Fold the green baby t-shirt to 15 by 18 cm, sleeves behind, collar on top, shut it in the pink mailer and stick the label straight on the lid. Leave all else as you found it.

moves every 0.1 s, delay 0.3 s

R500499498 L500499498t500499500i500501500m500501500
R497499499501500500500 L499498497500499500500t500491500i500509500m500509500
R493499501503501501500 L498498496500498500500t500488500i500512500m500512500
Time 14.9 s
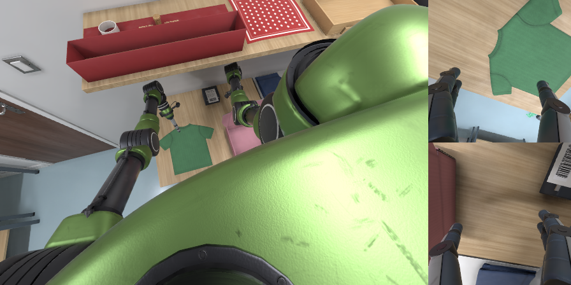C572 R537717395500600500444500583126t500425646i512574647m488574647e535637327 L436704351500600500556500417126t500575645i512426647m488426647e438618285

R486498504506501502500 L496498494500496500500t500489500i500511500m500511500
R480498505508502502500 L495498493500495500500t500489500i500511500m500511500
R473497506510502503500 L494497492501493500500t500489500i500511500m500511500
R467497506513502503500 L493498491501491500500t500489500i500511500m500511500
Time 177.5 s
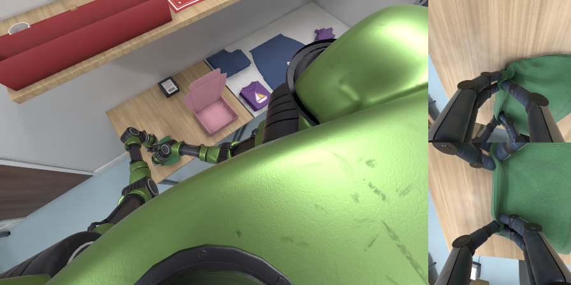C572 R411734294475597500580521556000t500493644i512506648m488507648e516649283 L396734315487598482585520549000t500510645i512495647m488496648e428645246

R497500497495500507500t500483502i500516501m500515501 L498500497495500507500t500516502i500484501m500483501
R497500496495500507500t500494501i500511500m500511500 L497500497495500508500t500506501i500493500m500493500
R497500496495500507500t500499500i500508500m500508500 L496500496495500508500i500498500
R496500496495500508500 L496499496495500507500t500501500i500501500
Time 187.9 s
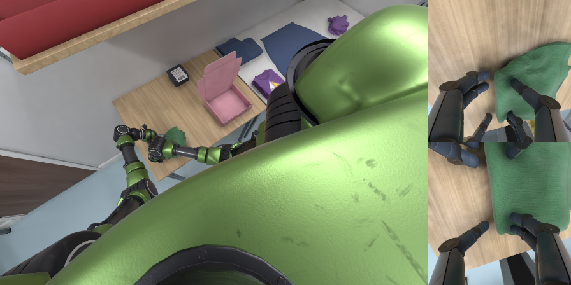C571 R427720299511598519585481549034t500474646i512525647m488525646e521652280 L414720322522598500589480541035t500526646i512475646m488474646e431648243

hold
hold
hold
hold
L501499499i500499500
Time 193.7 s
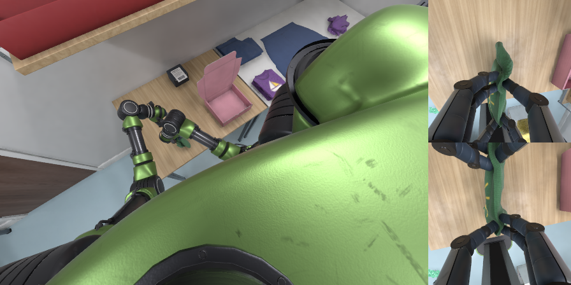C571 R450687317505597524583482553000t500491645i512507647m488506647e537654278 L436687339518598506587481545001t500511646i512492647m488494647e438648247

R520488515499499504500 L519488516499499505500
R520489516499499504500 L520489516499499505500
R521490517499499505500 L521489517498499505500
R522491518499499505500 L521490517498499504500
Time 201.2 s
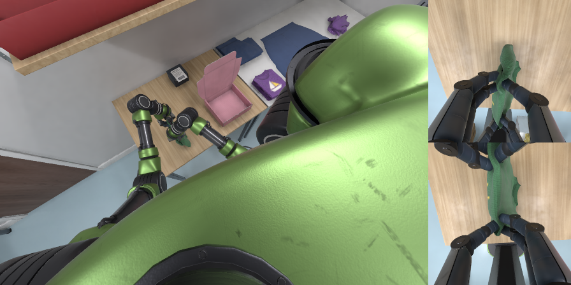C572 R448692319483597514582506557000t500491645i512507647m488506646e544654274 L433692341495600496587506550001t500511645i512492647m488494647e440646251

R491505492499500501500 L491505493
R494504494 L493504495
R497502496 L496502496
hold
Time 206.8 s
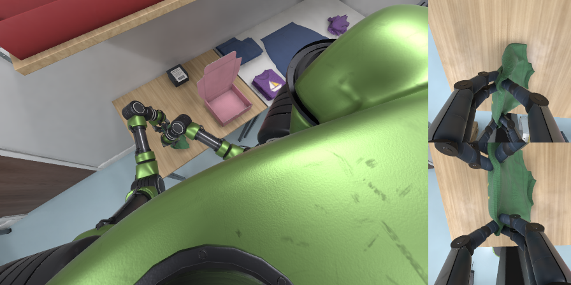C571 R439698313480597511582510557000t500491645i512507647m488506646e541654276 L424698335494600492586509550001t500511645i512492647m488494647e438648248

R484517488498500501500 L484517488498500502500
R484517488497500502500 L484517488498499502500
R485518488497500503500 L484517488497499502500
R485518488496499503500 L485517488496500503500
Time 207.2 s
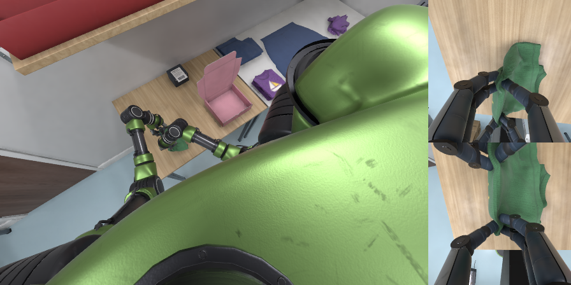C571 R435703310480598509581512557000t500491645i512507647m488506646e538654278 L420703332493599490586511549001t500511645i512492647m488494647e437648247

R485518488496499504500 L485518489495500504500
R485517489495500504500 L486518490495500504500
R488516490495500504500 L487516491496499503500
R489513492496500503500 L489513491497500503500
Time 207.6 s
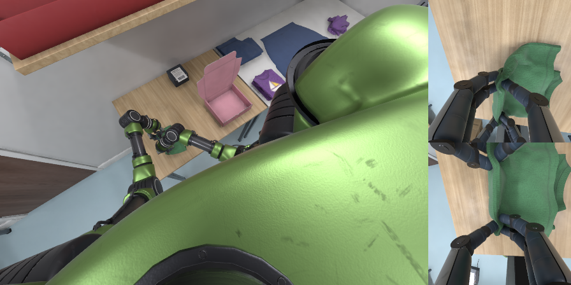C571 R428711305478597505581516557000t500491645i512507647m488506646e535654279 L413710327491599486586515549001t500510645i512492647m488494647e436648246

R492510493 L491510493498500503500
R494507494498500502500 L494507494498500502500
R497504496 L497504497
hold
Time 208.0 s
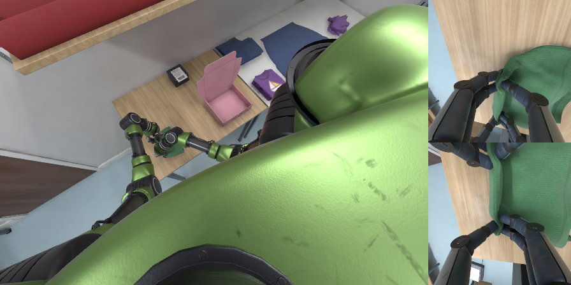C571 R423717302474596499580522556000t500491645i512507647m488506646e531654280 L408716324487597481585521549001t500510645i512492647m488494647e435647247

hold
hold
Ri500481490m500481490 L501499499499500501500t500474486i500520490m500521489
R500500499499500502500t500515492i500488494m500489494 L500500499499500502500t500483491i500512494m500512493
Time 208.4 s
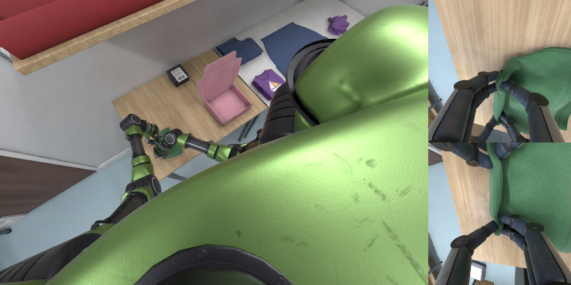C571 R421719300472596498580524555000t500491645i512507647m488506646e530654280 L406719322485597479584523548001t500510645i512492647m488494647e434647247

R500501499498500503500t500499498i500504498m500505498 L500501499498500503500t500500498i500497498m500496498
R499502498497500504500t500487501i500515500m500515500 L499501498498500504500t500512500i500487500m500485499
R498501498497500505500t500485501i500516500m500517500 L498501498497500505500t500515501i500486500m500484500
R497501497496500506500t500486502i500515501 L497500497496500506500t500515501i500488500m500486500
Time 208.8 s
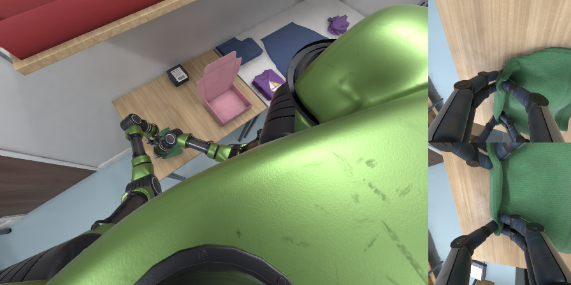C571 R421719300471596497579526555000t500490644i512508647m488507646e530654280 L406719322484596478584525548002t500510645i512491647m488492647e434647247

R497501496496500506500t500494501i500511501m500509501 L496500497495500506500t500507500i500495500m500494500
R497501496495500506500t500499500m500506501 L496500496495500506500t500504500m500499500
R496500496495500507500i500506501 L495499495496500506500
R495500496495500507500 L495498495496500507500
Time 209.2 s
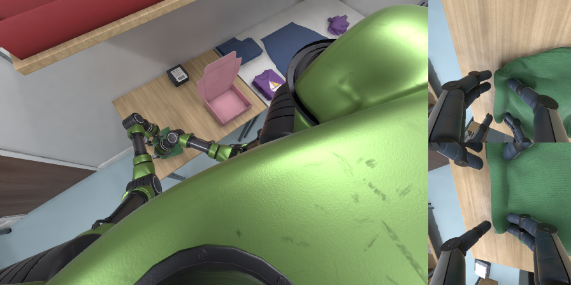C571 R420719300465593493578533554029t500475646i512522646m488522646e531654280 L405719322478594474582532547030t500524645i512477646m488477647e435647248

R494498495496500506500i500503501m500502501 L494497494496500506500t500501501
R494497495497500505500i500502500m500501501 L494495495496500505500
R495496495497500504500i500501500 L495495496497500504500t500500501
R496496496i500500501m500499501 L496495497498500503500t500499501
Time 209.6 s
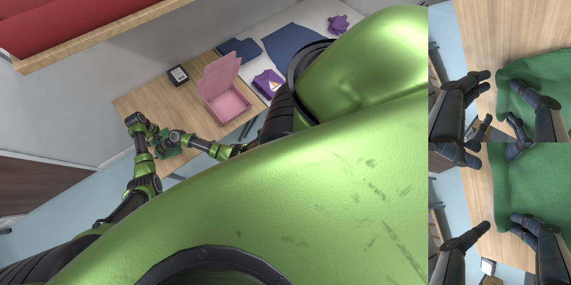C572 R418719299459590489575541551033t500475645i512526646m488525646e530654280 L403719321472591470580539545032t500526645i512477647m488477647e434647249

R498497497499499502500i500499501 L499497497499500502500
Ri500498501m500498501 L500498498t500498500
Ri500497500m500498500
Rm500498500 Lt500499499
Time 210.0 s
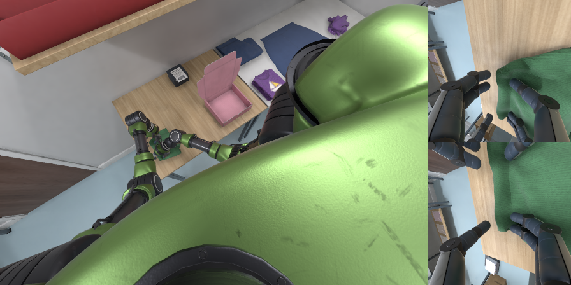C571 R416717297454588485573546550034t500475645i512527647m488526647e531654281 L401717319467588466578546544033t500526646i512477647m488477647e436646250

Ri500498500m500498499
Ri500498500m500499499
R501499499
R501496499501501499500 L500496499501500499500
R501492499501501498500 L500491499502500498500
R500486499503500496500 L500486499503500496500
R500482499504500495500 L500482499503500495500
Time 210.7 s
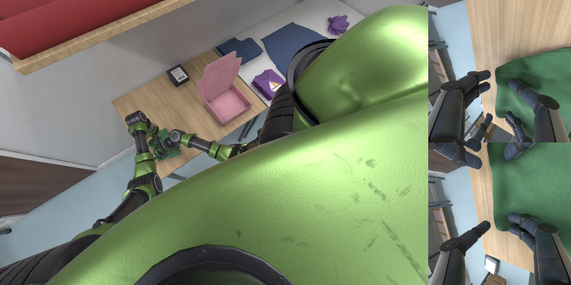C571 R416717297454587485572547551030t500475645i512523647m488523647e531654280 L401717319467588466577546543031t500524645i512477647m488477647e436646250

R500478499505500493500 L500479499504500493500
R500477500505500492500 L501477499505500492500
R501479500505500492500 L502479500505500493500
R503482501504500494500 L503482501505500494500
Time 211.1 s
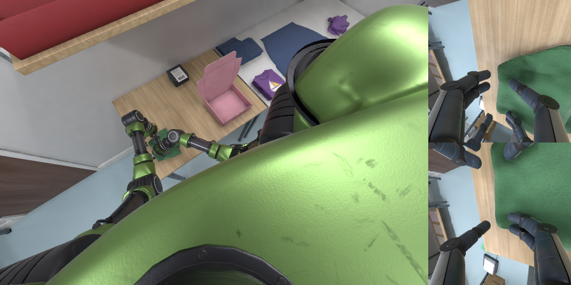C571 R416714297457589487574544552030t500475645i512523647m488523647e531654280 L401714319469590468579543544031t500524645i512477647m488477647e435647248

R507484503503500494500 L505485504504500495500
R510485504503500495500 L508486506504500495500
R513486506503500494500 L511486509503500495500
R516488508503500494500 L514487511503500495500
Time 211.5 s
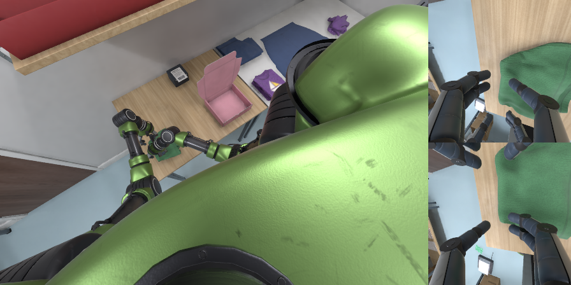C571 R417706297466594493578533554030t500475645i512523647m488523647e530654280 L402706319478594475582532547031t500524645i512477647m488477647e435648246

R519488510503500494500 L517488514504500495500
R522489511503499495500 L519489515504500495500
R525490512503499495500 L521490517504500495500
R527492513503500495500 L523491519504500495500
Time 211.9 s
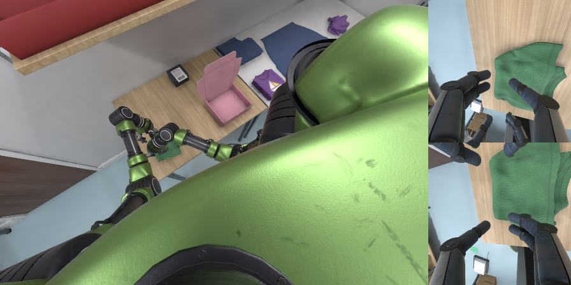C571 R421701299472596496580525555030t500475645i512523647m488523647e531654280 L405701322484596479584525548031t500524645i512477647m488477647e434647247

R530493514503500494500 L525493521504500496500
R531494515502500494500 L526494523504500496500
R530495515502500495500 L525495521504500496500
R527497513502500495500 L523496519503500496500
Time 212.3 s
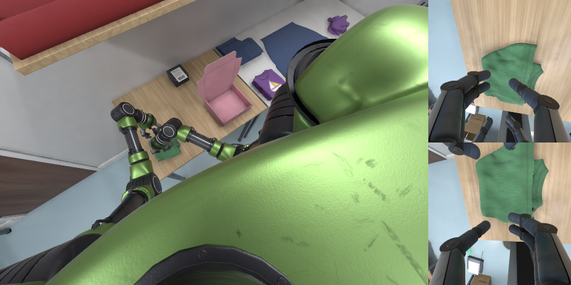C571 R429698304478598500581518556030t500475645i512523647m488523647e535654279 L412698328490598483585517549031t500524645i512477647m488477647e435647249

R522499510 L518498515502500497500
R516499508502500497500 L514499511502500498500
L508500506
L504499502501500499500
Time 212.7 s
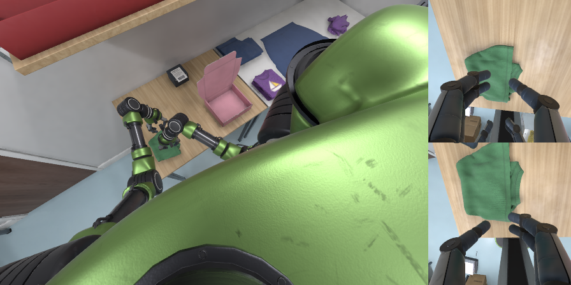C571 R440696309484599502582512557030t500475645i512523647m488523647e539654277 L421696336495599488586511550031t500524645i512477647m488477647e436645253

hold
L500499499
hold
R501499499
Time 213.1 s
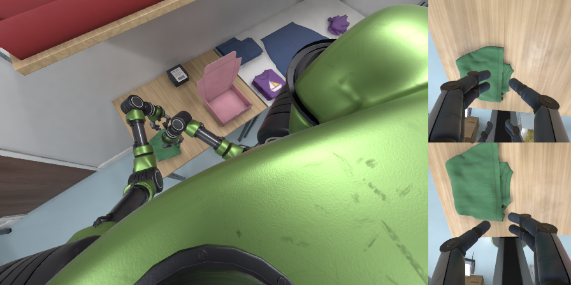C572 R444696312487599504582509557030t500475645i512523647m488523647e540654277 L424696340496599489586509550031t500524645i512477647m488477647e436645254

hold
R501500499500499500500 L500500499500499500500
R502501499501497500500 L500501499500497500500
R503501498502495500500 L499502498500495501500
R505502498503493499500 L499503498500493501500
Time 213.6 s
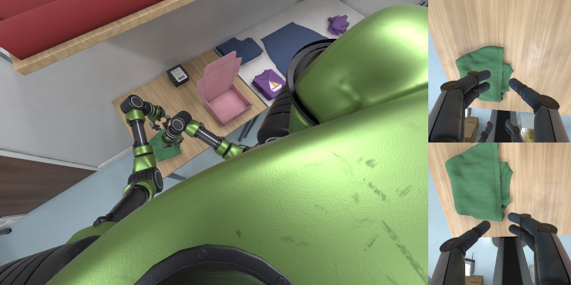C571 R444696312487599504582509557030t500475645i512523647m488523647e540654277 L424696340497599489586508550031t500524645i512477647m488477647e436645254

R506502497504490499500 L499505498501490501500
R508503497504488498500 L498506498500487501500
R509504496505486498500 L498507498500486501500
R509504496505485498500 L497507498501485501500
